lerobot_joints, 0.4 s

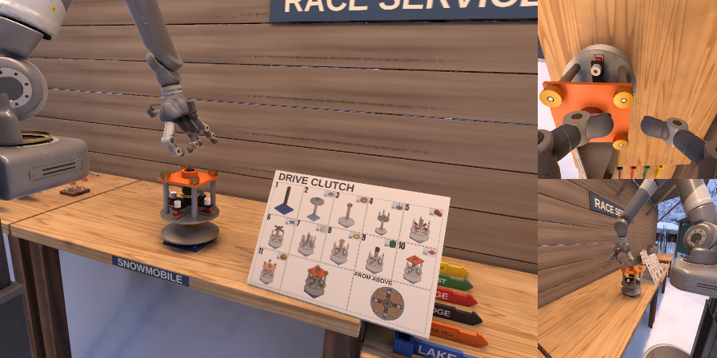R joints 33 20 31 123 -47 46 13, 510 -91 266, 7 -20 -98, 100 -2 7, 29, tips 0 -27 158, 30 122 159, 0 25 160, -30 124 158. Torso joints 874. Base. Camera -411 -714 496, 90 34 -27, 36 -93 5
{"j1.pos": 32.6, "j2.pos": 20.3, "j3.pos": 31.3, "j4.pos": 123.3, "j5.pos": -47.1, "j6.pos": 46.5, "j7.pos": 13.2, "grip.pos": 19, "thumb_x.pos": 0.0, "thumb_y.pos": -27.3, "thumb_z.pos": 158.1, "index_x.pos": 30.3, "index_y.pos": 122.0, "index_z.pos": 159.4, "middle_x.pos": 0.0, "middle_y.pos": 24.9, "middle_z.pos": 160.2, "ring_x.pos": -30.3, "ring_y.pos": 124.0, "ring_z.pos": 157.6, "t1.pos": 874.1, "forward.pos": 0.0, "left.pos": 0.0, "turn_left.pos": 0.0}

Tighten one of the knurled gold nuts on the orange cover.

{"j1.pos": 32.6, "j2.pos": 20.3, "j3.pos": 31.3, "j4.pos": 123.3, "j5.pos": -47.1, "j6.pos": 46.5, "j7.pos": 13.2, "grip.pos": 97, "thumb_x.pos": 0.0, "thumb_y.pos": -90.8, "thumb_z.pos": 176.9, "index_x.pos": 30.3, "index_y.pos": 97.1, "index_z.pos": 176.1, "middle_x.pos": 0.0, "middle_y.pos": 89.1, "middle_z.pos": 178.3, "ring_x.pos": -30.3, "ring_y.pos": 91.3, "ring_z.pos": 178.1, "t1.pos": 874.1, "forward.pos": 0.1, "left.pos": 0.0, "turn_left.pos": 0.0}
